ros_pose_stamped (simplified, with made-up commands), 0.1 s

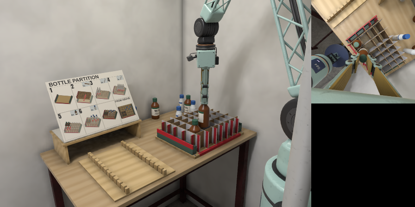R 568 -142 258, 0 0 -100, 71 -71 0, 29. Camera -198 757 620, 75 -58 -31, -62 -78 -4
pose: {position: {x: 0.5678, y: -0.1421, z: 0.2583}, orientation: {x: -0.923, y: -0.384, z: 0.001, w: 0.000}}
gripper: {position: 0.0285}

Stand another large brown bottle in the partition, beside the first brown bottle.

pose: {position: {x: 0.5677, y: -0.1414, z: 0.2491}, orientation: {x: -0.924, y: -0.384, z: 0.001, w: 0.000}}
gripper: {position: 0.0199}
